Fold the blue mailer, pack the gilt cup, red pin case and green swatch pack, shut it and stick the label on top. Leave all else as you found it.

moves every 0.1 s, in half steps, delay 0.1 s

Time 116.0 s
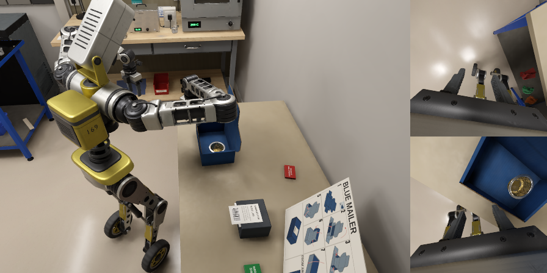C542 R487696497500600500580500440060e519628433 L406696559500600500580500440060e337621572

hold
hold
hold
R532482464502510496540
R566464426503520492540
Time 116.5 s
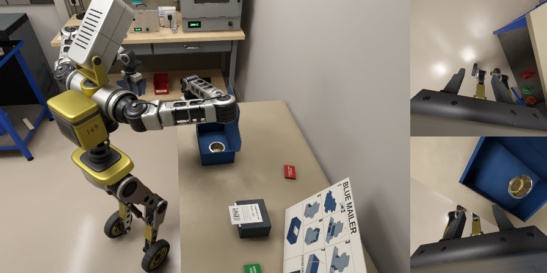C542 R488695496500600500579500439064e518628429 L406696559500600500580500440060e337621572

R579456409505524490526
R581456410504524489500
R581456413504524489500
R579456411504524489500
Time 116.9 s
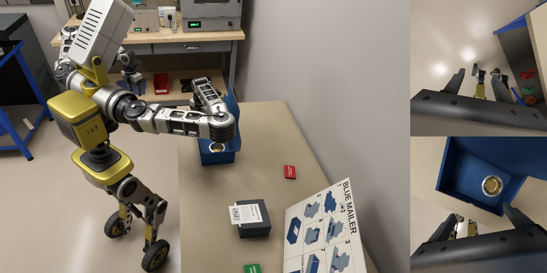C542 R505686478508600503567497426105e512632402 L406696559500600500580500440060e337621572

R581456410502524487500
R581456410501526489500
R581456410502526490500
R582456412504524489500e457534455
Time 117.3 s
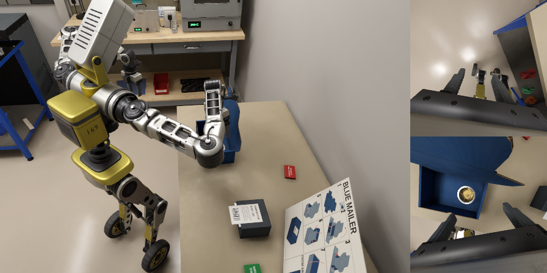C542 R521677459516599503552495415105e501639386 L406696559500600500580500440060e337621572

R586452419502524487500
R588454433504524489500
R594482462502526490500
R599516488502526487500
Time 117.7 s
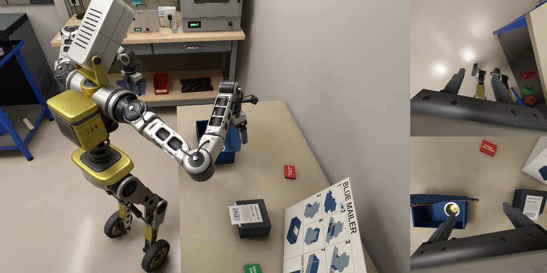C542 R542668442524597503533494406105e498642382 L406696559500600500580500440060e337621572

R602550504502524487500
R600570505504524489500
R600580505504524489500
R599582506504524486500
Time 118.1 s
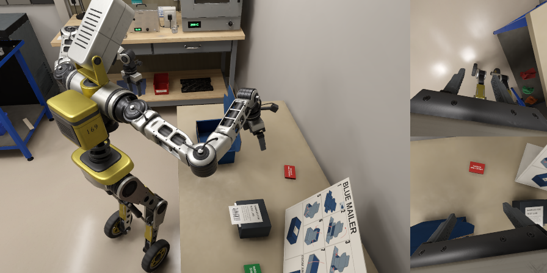C542 R560679443531595500518494402105e502639386 L406696559500600500580500440060e337621572

R599582506504524486500
R599582506505524488500
R599582506505524488500
R597580508505524488500
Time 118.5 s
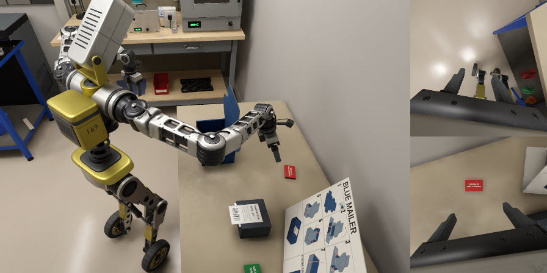C542 R584699444539592496497497400105e510636398 L406696559500600500580500440060e337621572

R597578508504524489500
R592574507504522489500e536516607
R559550507502514490500
hold
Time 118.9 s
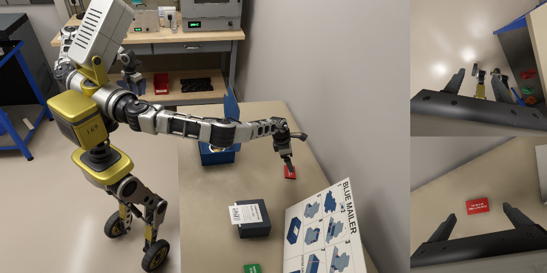C542 R600712444543590492482499402105e517638418 L406696559500600500580500440060e337621572

R503502503
hold
R501504502
R497528505
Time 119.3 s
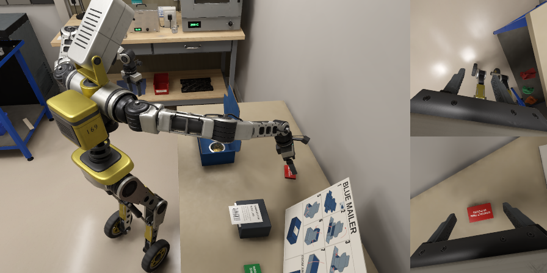C542 R602714445545589491482500402105e517639418 L406696559500600500580500440060e337621572

R492556509500498500500
R495564510
R500556503
R500540500
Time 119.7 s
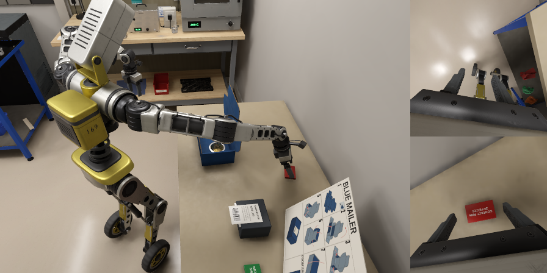C542 R601724446545589492482500402105e518644423 L406696559500600500580500440060e337621572

R500526500
R500512500
hold
hold
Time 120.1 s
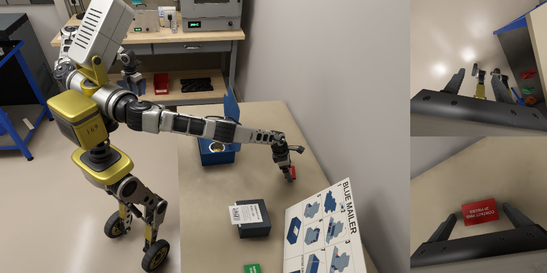C542 R601729446545589492483500402105e518647424 L406696559500600500580500440060e337621572

R500500500500500500461
hold
hold
hold
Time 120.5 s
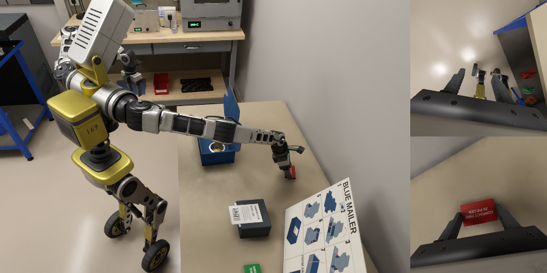C542 R601729446545589492482500402074e518647424 L406696559500600500580500440060e337621572

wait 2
R485456495500496503500
R467416487500490503500
R440414471495480504500
R416438462493468507500
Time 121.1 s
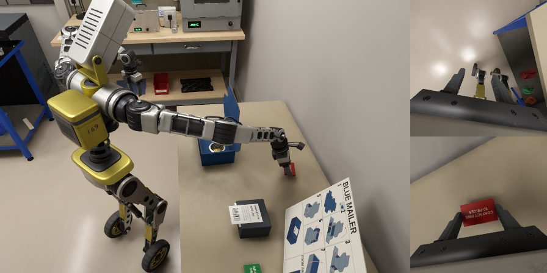C542 R594716443544590494490498400074e515638409 L406696559500600500580500440060e337621572

R401452457492460509500
R394454455492458509500
R391454455491460511500e419522396
R391454455491460511500e414534408
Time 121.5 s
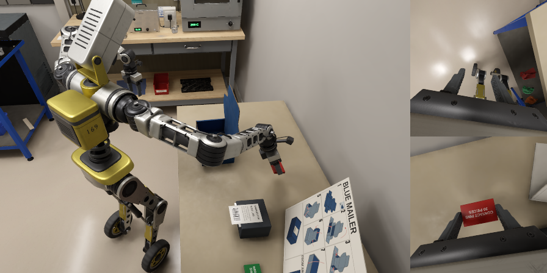C542 R575707435540592500516493402074e500639384 L406696559500600500580500440060e337621572

R389460459491458511500e411532421
R388466463491458511500
R384480477491458511500
R381494493491458511500
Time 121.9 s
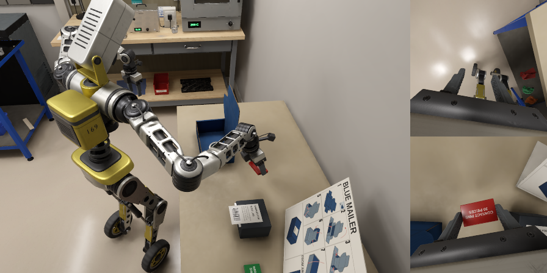C542 R552699427533594506545489411074e482644370 L406696559500600500580500440060e337621572

R379508508489458509500e440504468
R378518522491458511500e455502479
R391518540491458511500e485494492
R413516558491460511500e524488509
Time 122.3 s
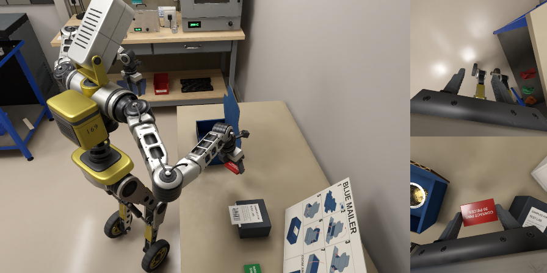C542 R524701431524597508573488433074e473644366 L406696559500600500580500440060e337621572

R444508584491460511500e573488534
R468502606491458511500
R481498618492458509500
R487496624492460509500
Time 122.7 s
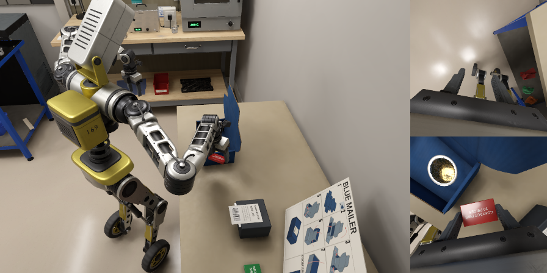C542 R516702449516599507589489455074e494640378 L406696559500600500580500440060e337621572

R489496624492460509500
R489496624492460509500
R489496624494460508500
R489494624494460508500e552472638
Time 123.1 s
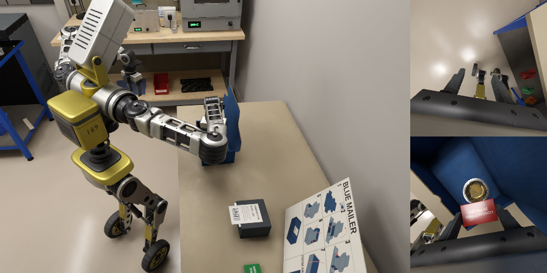C542 R513702475507600504598494484074e513635406 L406696559500600500580500440060e337621572

R489494624494460508500
R493494616494462508500
R494498572497476505500
R498500525
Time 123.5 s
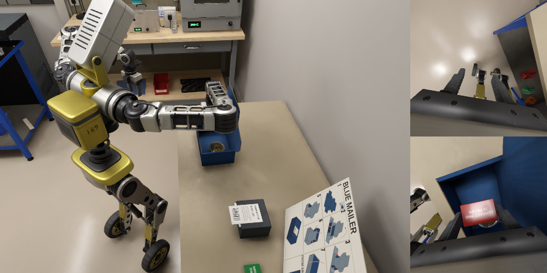C542 R511701500500600500599500512074e519632431 L406696559500600500580500440060e337621572

R500500500
hold
hold
hold
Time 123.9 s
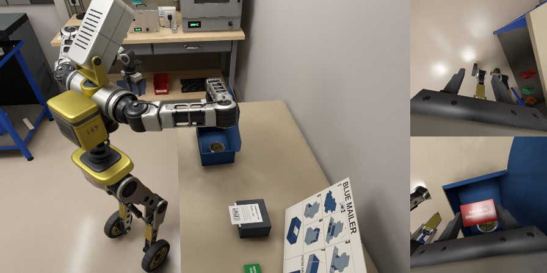C542 R511701501500600500599500513074e519632431 L406696559500600500580500440060e337621572

R502540499
R502580499
R499600498
R499592498e500528521
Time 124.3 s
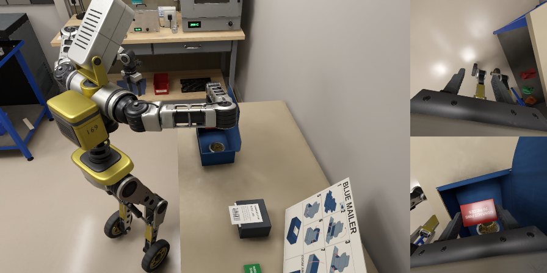C542 R511714501500600500599500513074e519637433 L406696559500600500580500440060e337621572

R499568498
R500540500
R500522500
R500518500
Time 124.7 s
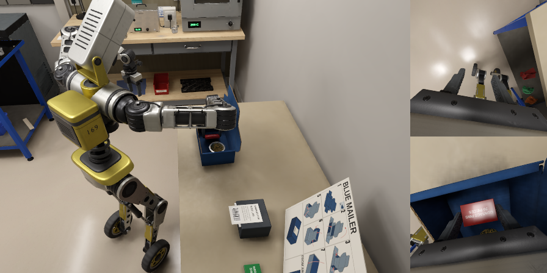C542 R511725501500600500599500513074e519640436 L406696559500600500580500440060e337622572

R500516500
R500514500
R500516500
R500518500
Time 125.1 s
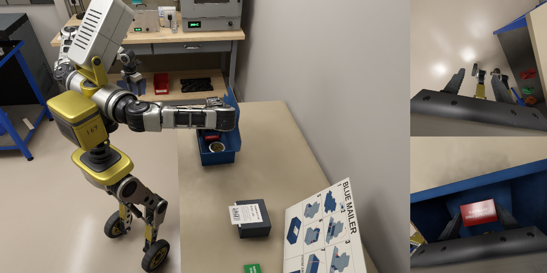C542 R511726501500600501599500513075e519641436 L405696559500600500580500440060e337622572

hold
hold
hold
hold
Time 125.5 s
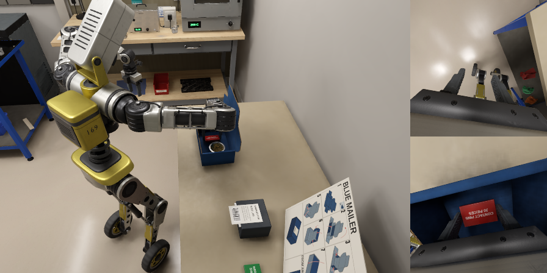C542 R511727501500600501599500513074e519642436 L405696559500600500580500440060e337622572

R498506501497500500512 L493500504
R498504501 L486500505
R498488501500500500500 L481500506
R500464500 L478500506
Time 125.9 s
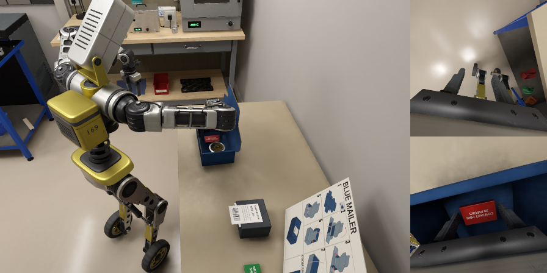C542 R511728501500600499599500513086e519641437 L404696560500600500580500440060e334622571

R500438500 L478500506
R500420500 L481500506
R500408500 L481500506
R497408500500502500474e498460486 L481500506
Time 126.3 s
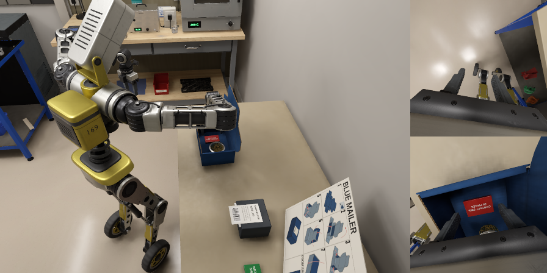C542 R511714501500600500599500513086e519636432 L399696561500600500580500440060e329624570

R478434496498522501500e498470491 L480500507e479502492
R455464492498542501500 L480500507
R445482489500552500500 L481500506
R444484491500552500500 L480502504
